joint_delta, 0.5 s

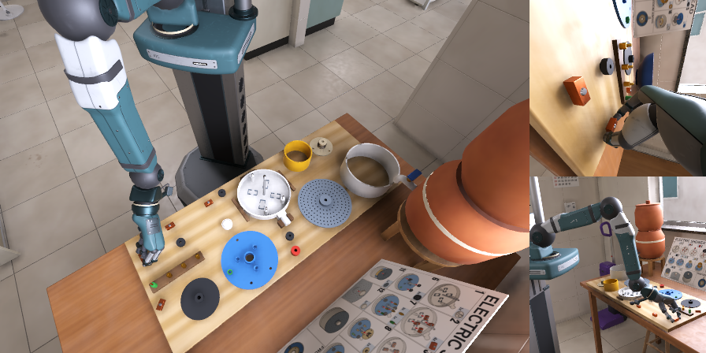R joints -8 68 104 -45 -55, 640 64 32, 50 -43 -75, 65 76 0, 15, tips 15 25 125, 15 67 126, 7 43 74. Torso joints 728. Base. Camera 732 419 748, -51 -10 -86, -23 97 2

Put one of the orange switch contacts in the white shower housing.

R500500500500500485t501514496i502485496m500500498 B500500500
